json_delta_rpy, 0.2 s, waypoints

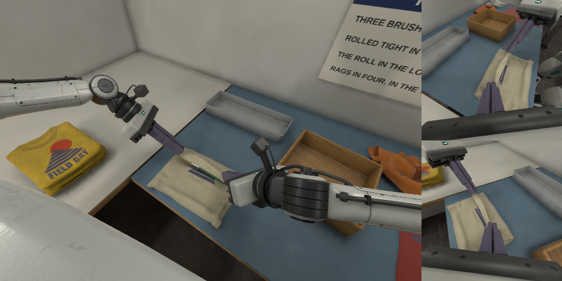R 413 108 66, 37 58 -73, 75 -64 -13, 2. L 441 284 65, 17 -66 -73, -92 -38 13, 2. Base. Head 25 48. Camera 141 34 522, 61 28 -74, 42 -91 0

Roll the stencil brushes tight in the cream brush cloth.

{"right": {"position": {"x": -3.1, "y": -0.5, "z": -0.1}, "rotation": {"roll": -4.0, "pitch": -6.3, "yaw": 8.7}, "grip": 0.03}, "left": {"position": {"x": -3.4, "y": 3.0, "z": 0.9}, "rotation": {"roll": 1.3, "pitch": -7.3, "yaw": -9.1}, "grip": 0.03}, "head": {"pan": 0.1, "tilt": 0.0}}
